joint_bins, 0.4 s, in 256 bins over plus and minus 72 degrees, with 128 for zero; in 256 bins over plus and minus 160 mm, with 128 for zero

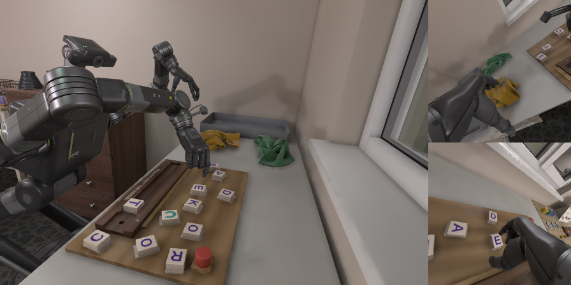R joints 141 12 -112 89 88 -90 108, 598 -56 78, -1 -1 -100, 79 -61 0, 36, tips 15 12 124, 15 82 125, 6 43 74, -10 39 65, -22 39 59. L joints 140 69 -66 114 96 -109 46, 427 318 242, 0 0 -100, -100 0 0, 96, tips 15 12 123, 21 -106 124, 4 -106 125, -13 -107 122, -28 -104 102. Torso joints 99. Base. Camera 757 -692 412, -16 93 -34, 98 19 6

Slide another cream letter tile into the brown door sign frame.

115 117 134 103 119 149 87 95 128 128 128 128 128 128 128 128 128 128 129 128 128 128 129 128 128 128 128 128 128 128 255 128 128 128 128 128 128 128 128 128 128 128 128 128 128 128 128 128 128 128
